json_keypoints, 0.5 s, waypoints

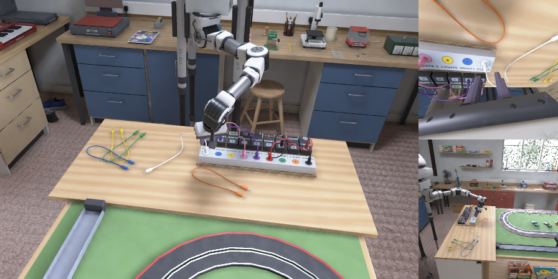R 745 93 131, -41 -20 -89, 43 -90 0, 28. Base. Camera 1778 253 890, -80 -12 -58, -16 99 2
{"arm": {"points": [794.4, 116.5, 237.3, 734.1, 114.3, 130.7, 755.1, 70.7, 130.7]}, "base": [0.0, 0.0, 0.000]}

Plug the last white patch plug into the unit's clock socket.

{"arm": {"points": [739.9, 20.3, 259.5, 766.2, 40.5, 141.7, 757.9, -7.2, 141.6]}, "base": [0.0, 0.2, 0.000]}
